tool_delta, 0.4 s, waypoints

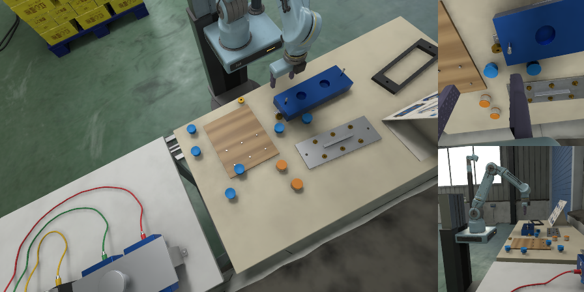R 154 639 509, 0 100 0, 91 0 42, 62. Base. Camera 837, -14 92 37, 99 15 0

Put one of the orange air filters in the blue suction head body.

R389437566500499500492 B500500500
